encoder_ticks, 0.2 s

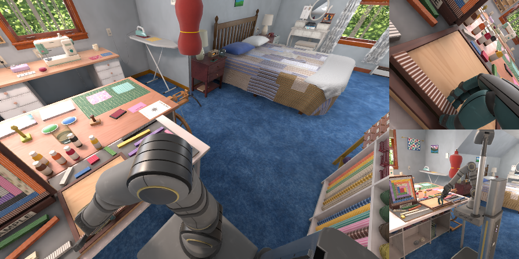R joints -32 8 11 135 -60 30 94, 352 189 42, -10 -9 -99, 99 -2 -10, 18, tips 13 25 105, 20 55 105, 6 55 105. Torso joints 553. Base. Camera -4 99 670, 49 -52 -69, -73 -69 0
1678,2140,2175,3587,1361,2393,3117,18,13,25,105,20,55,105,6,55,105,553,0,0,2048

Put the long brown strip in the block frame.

1683,2136,2170,3597,1352,2369,3130,3,15,35,102,19,50,104,5,50,103,553,0,0,2048
